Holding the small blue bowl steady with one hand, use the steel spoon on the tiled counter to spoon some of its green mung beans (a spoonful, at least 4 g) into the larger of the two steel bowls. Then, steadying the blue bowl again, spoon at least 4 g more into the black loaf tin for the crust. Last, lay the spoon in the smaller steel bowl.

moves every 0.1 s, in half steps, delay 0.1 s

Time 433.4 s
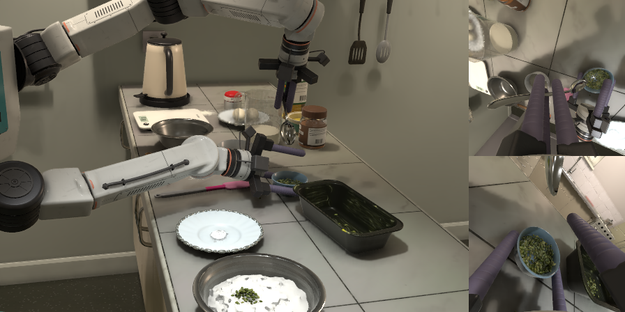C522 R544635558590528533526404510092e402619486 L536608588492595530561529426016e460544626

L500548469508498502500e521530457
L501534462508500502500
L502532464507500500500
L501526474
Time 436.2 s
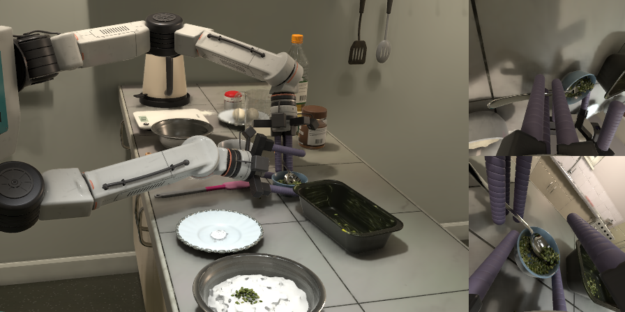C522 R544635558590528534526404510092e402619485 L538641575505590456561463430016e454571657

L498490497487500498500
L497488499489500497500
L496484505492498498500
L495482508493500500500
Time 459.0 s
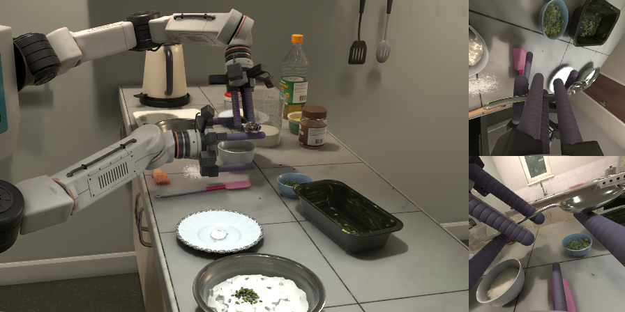C522 R519616565596500527523450417116e396622471 L512609565513581442564449443022e438571674

hold
hold
hold
L493496500500508500500
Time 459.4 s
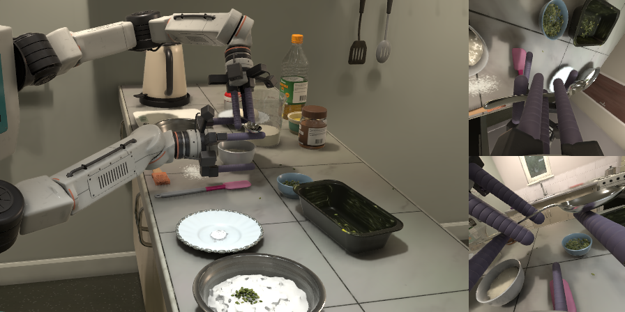C522 R519616565596500527523450417116e396622471 L512609565513581442564449443022e438571674

L490496499500514500491
L492498498500510500500
hold
hold
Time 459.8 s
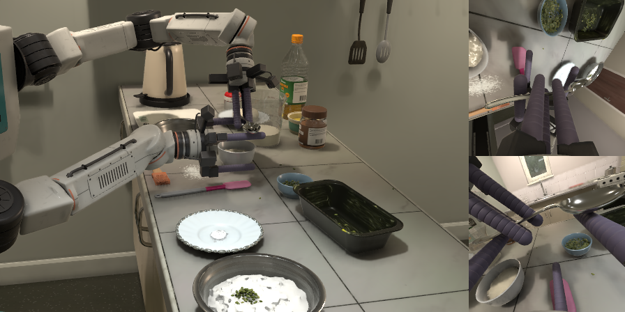C522 R519616565596500527523450417116e396622471 L511609565509581442560449439016e439571674

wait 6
L497496499500500500505
hold
hold
L497498499
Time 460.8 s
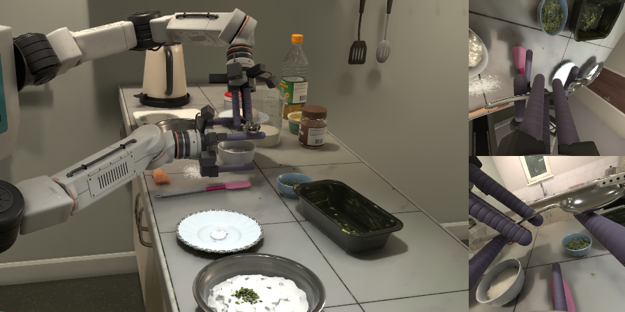C522 R519616565596500527523450417116e396622471 L511609565509581442561449439021e439571674

L498498501501498497500
L501498502503494493500
L501498502503492493500
hold
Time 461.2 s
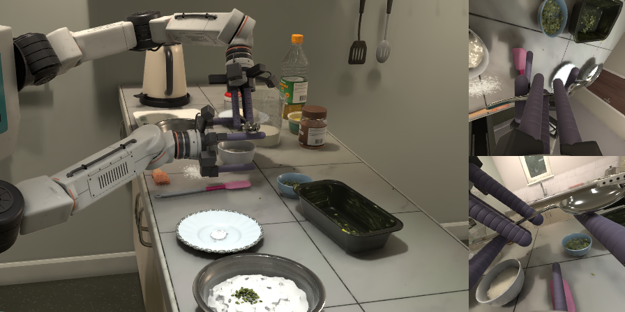C522 R519616565596500527523450417116e396622471 L512609565513581443561448440021e438571674

hold
hold
L497496499500500500493
hold
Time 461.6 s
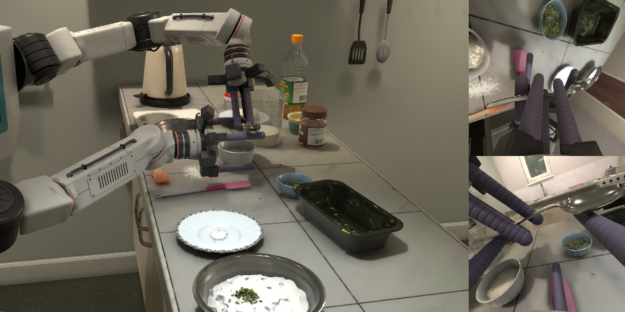C522 R519616565596500527523450417116e396622471 L512609566514581443561448441021e438571675

hold
hold
hold
hold
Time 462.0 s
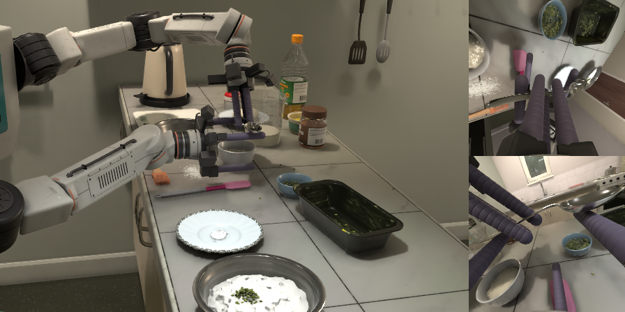C522 R519616565596500527523450417116e396622471 L512609566514581443561448441016e438571675

L497498499499500498496
hold
hold
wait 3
L496476498
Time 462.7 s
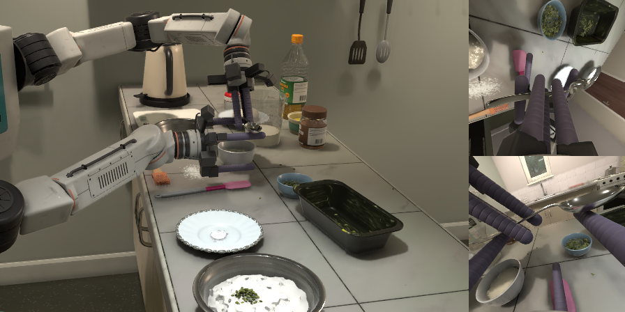C522 R519616565596500527523450417116e396622471 L512609566515581443561447441016e438571675

R495498499 L498456501503500501500
R482504492496500500500 L508448514511502503500
R470510485490498499487 L521452527521502504500
R480510482480494498500 L529468534527502507500
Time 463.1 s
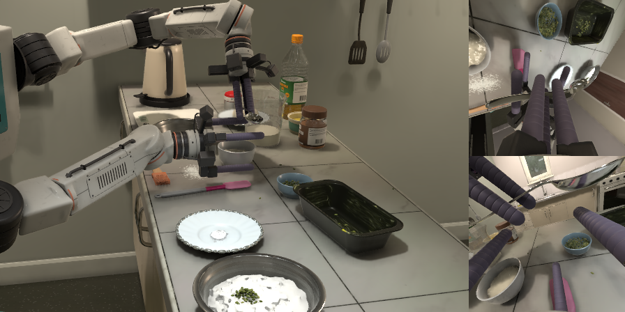C522 R517617565596501527523449417116e396622470 L513602567514583446561450439016e439568673

R496508481470492497500 L536484537533500508500e536458451
R508506486466494497500 L540492539535500507500
R513504487464494498500 L538494540535500507500
R515502486464492498500 L537490539535502507500
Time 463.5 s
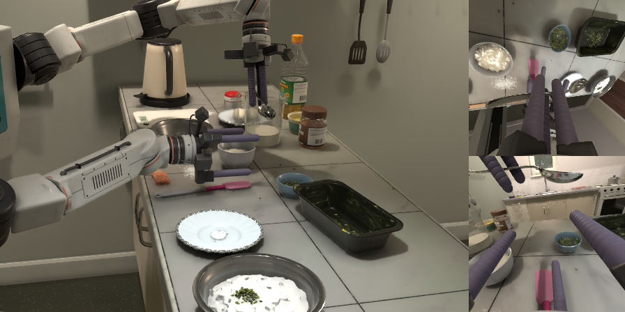C522 R517620561595505531526430433103e397612462 L522598576507595469563471428016e448557660

R514502485464492498500 L537490534535502507500
R514504485464492498500 L539492530535500507500
R514504485467492499500 L538496529535500507500
R514504485467492499500 L531506525535502507500
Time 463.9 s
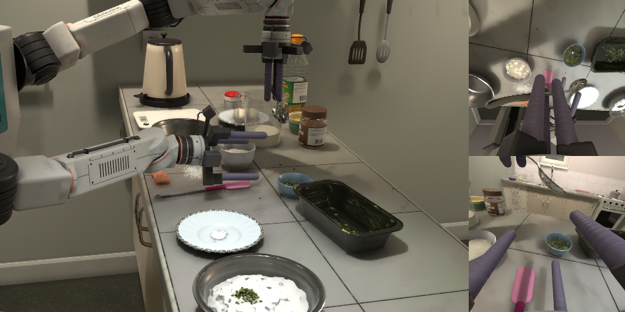C522 R520621558593511534527416453103e399602460 L530597583501600490564492423016e453549649

R515502486464492498500 L522518522534502506500
R515502486464492498500 L513532518532502507500
R514502485464492498500 L503546512532502507500e525512441
R515504482466494497500 L500546507526502505500
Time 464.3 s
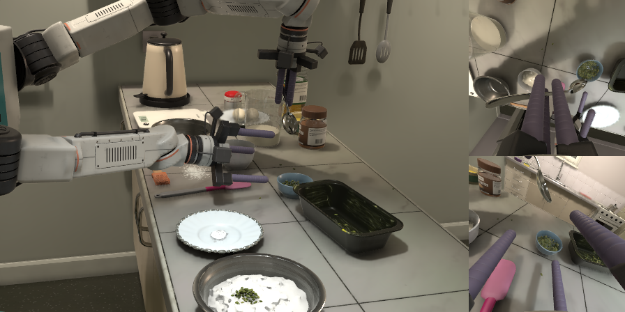C522 R525622555591520535527406482103e402585461 L536602588494598518562518424016e459546632

R514502485467494499500 L498536504521500504500
R511502487471494499500 L497518502
R507500489477496500500 L495502499503500501500
R503498493487498501500
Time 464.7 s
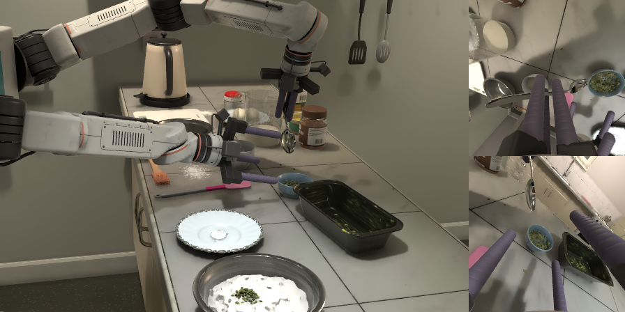C522 R528623551590526534526404505103e404574465 L537609589492595530561529426016e461547627

R499496498 L496496500
R496500498500500500500
hold
hold
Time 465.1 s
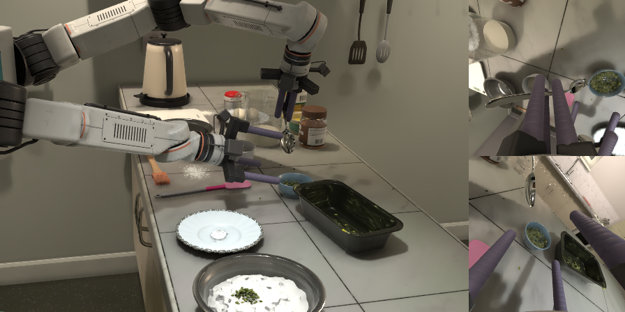C522 R529623551590528534526404509103e404573465 L536609589491595530561529426016e461547627

hold
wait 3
R498500501
L496496500
R496498500
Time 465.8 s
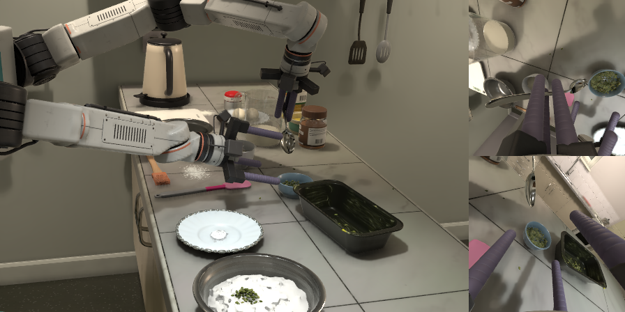C522 R529624551590528534526404509103e404573465 L536609589491595530561529426016e461547627

hold
hold
R515508502
R533520508
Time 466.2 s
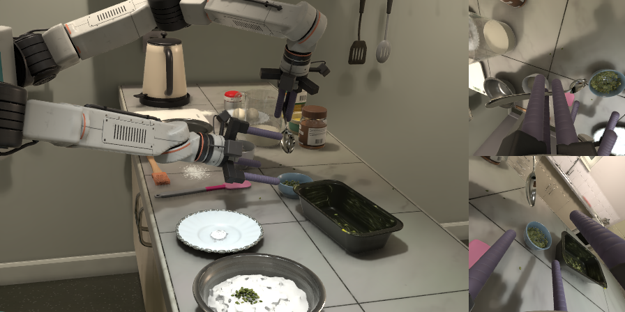C522 R528624551590528534526404509103e404573465 L536609589491595530561529426016e461547627

R542528512499500498500
R544528511
R541526510
R537522511
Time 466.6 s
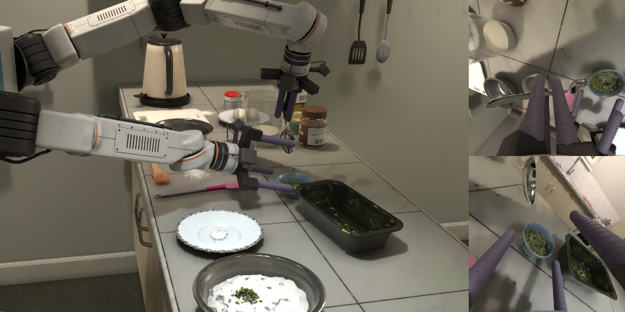C522 R539630554590527534526404510103e408582476 L536609589491595530561529426016e461547627

R532518511
R527514510
R515508505
hold
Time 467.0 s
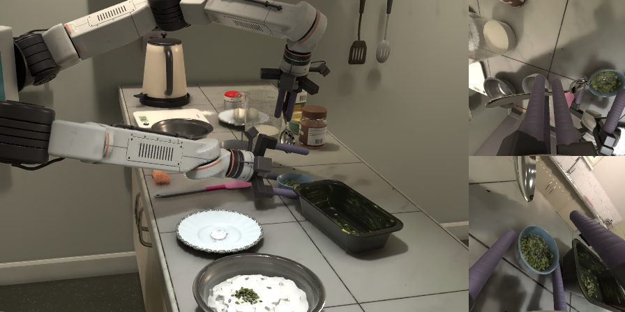C522 R546634556590527534526404510103e409587483 L536609589491595530561529426016e461547627

R495496499
R495496499500500500486
hold
hold
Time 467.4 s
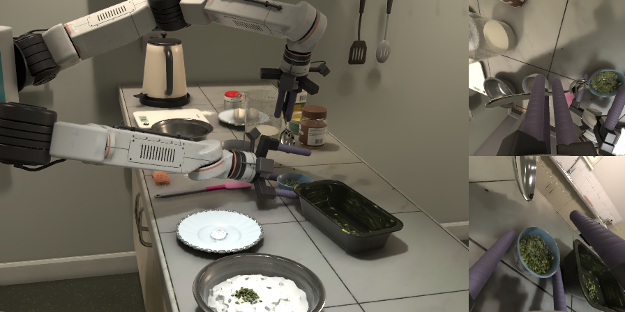C522 R546635556590527534526404510103e409587484 L536609589491595530561529426016e461547627

hold
R496496498
hold
hold
